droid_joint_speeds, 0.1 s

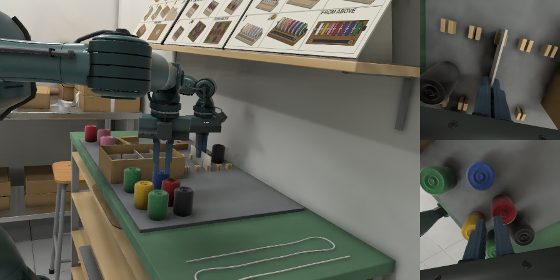R joints 93 33 -97 103 -89 84 -10, 442 -109 96, 0 0 -100, 99 -17 0, 13. L joints 83 19 -89 44 -94 84 -55, 625 201 45, 0 0 -100, -99 -16 0, 1. Torso joints 387. Base. Camera 274 -961 369, 30 93 -22, 95 -29 9

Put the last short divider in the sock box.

[0.00, 0.00, 0.00, 0.01, 0.00, 0.00, 0.00, 0.88, 0.09, 0.05, 0.02, 0.11, 0.02, 0.10, 0.05, 1.00, 0.000, 0.000, 0.000, 0.00]
